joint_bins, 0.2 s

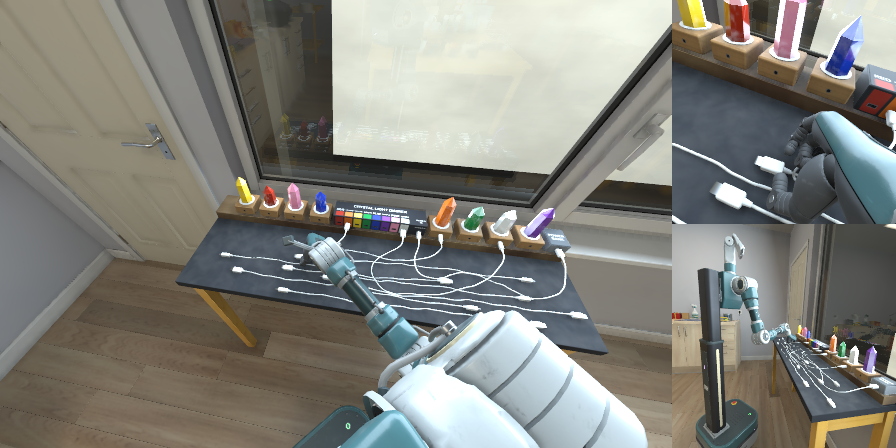R joints 3 15 -3 99 1 -59 59, 559 -223 17, 29 33 -90, 75 -67 0, 12, tips 18 28 107, 18 66 108, 6 44 75, -10 40 66, -21 39 60. Torso joints 773. Base. Head -35 48. Camera 117 -48 693, 55 -38 -75, -57 -82 0

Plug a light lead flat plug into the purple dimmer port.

129 127 127 125 128 131 127 32 128 128 128 128 128 128 128 128 128 128 128 128 128 128 128 128 128 128 128 128 128
